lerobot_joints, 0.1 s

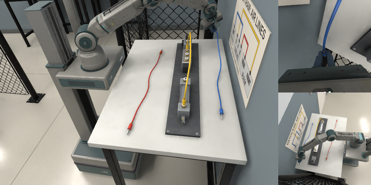R joints -15 59 21 59 5 39 82, 724 386 959, 24 48 -85, -84 -33 -43, 13. Torso joints 548. Base. Camera 586 -910 1542, -23 73 -64, 97 21 -11
{"j1.pos": -15.1, "j2.pos": 59.1, "j3.pos": 20.6, "j4.pos": 58.8, "j5.pos": 4.9, "j6.pos": 38.7, "j7.pos": 82.5, "grip.pos": 12, "t1.pos": 548.3, "forward.pos": 0.0, "left.pos": 0.0, "turn_left.pos": 0.0}

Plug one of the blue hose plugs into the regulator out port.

{"j1.pos": -17.9, "j2.pos": 54.5, "j3.pos": 17.1, "j4.pos": 62.6, "j5.pos": 0.8, "j6.pos": 35.8, "j7.pos": 81.6, "grip.pos": 0, "t1.pos": 548.3, "forward.pos": -0.1, "left.pos": 0.0, "turn_left.pos": 0.0}
